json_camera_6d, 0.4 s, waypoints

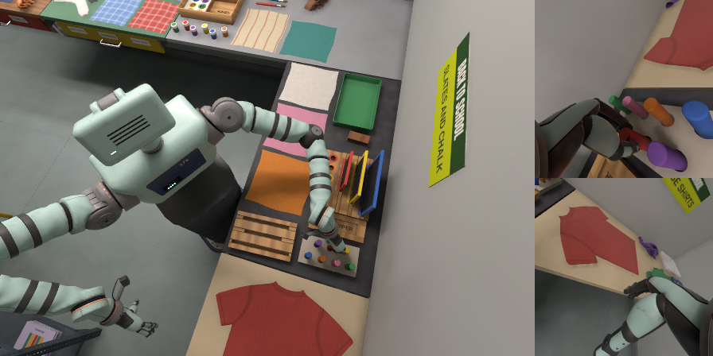R -387 433 800, -2 27 96, 66 73 -19, 81, tips 13 -10 103, 18 89 104, 3 90 105. L 240 254 932, 5 35 93, -71 -65 28, 16, tips 13 -23 105, 18 -51 106, 4 -51 106. Base. Camera 1049, -6 -35 -93
{"right": {"position": [-0.387, 0.433, 0.800], "rotation": [0.749, -0.634, 0.193, 0.662, 0.725, -0.189], "gripper": 0.081, "thumb": [0.013, -0.010, 0.103], "index": [0.018, 0.089, 0.104], "middle": [0.003, 0.090, 0.105]}, "left": {"position": [0.240, 0.254, 0.932], "rotation": [-0.704, 0.677, -0.213, -0.708, -0.647, 0.284], "gripper": 0.016, "thumb": [0.013, -0.023, 0.105], "index": [0.018, -0.051, 0.106], "middle": [0.004, -0.051, 0.106]}, "base": [0.000, 0.000, 0.000]}

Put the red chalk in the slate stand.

{"right": {"position": [-0.387, 0.434, 0.800], "rotation": [0.750, -0.633, 0.193, 0.662, 0.724, -0.195], "gripper": 0.081, "thumb": [0.013, -0.010, 0.103], "index": [0.018, 0.089, 0.104], "middle": [0.003, 0.090, 0.105]}, "left": {"position": [0.240, 0.251, 0.926], "rotation": [-0.704, 0.677, -0.213, -0.708, -0.647, 0.284], "gripper": 0.001, "thumb": [0.014, -0.033, 0.103], "index": [0.017, -0.042, 0.103], "middle": [0.004, -0.047, 0.104]}, "base": [0.000, 0.000, -0.001]}
